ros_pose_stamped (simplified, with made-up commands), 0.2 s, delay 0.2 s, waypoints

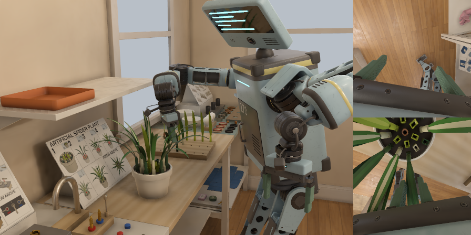R 395 -53 235, -15 -2 -99, 19 -98 -1, 26. L 137 524 227, -1 2 -100, 63 -78 -2, 110. Base. Camera 517 1375 686, -9 -97 -24, -99 10 -2
right_pose: {position: {x: 0.3947, y: -0.0527, z: 0.2347}, orientation: {x: 0.993, y: 0.094, z: -0.077, w: 0.003}}
right_gripper: {position: 0.0256}
left_pose: {position: {x: 0.1372, y: 0.5236, z: 0.2270}, orientation: {x: -0.943, y: -0.334, z: 0.000, w: 0.011}}
left_gripper: {position: 0.1100}
base: {forward: 0.0000, left: 0.0000, turn_left: 0.000}

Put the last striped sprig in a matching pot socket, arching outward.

right_pose: {position: {x: 0.3960, y: -0.0652, z: 0.2681}, orientation: {x: 0.993, y: 0.094, z: -0.076, w: 0.003}}
left_pose: {position: {x: 0.1371, y: 0.5236, z: 0.2270}, orientation: {x: -0.943, y: -0.334, z: 0.000, w: 0.011}}
base: {forward: 0.0000, left: -0.0001, turn_left: 0.000}
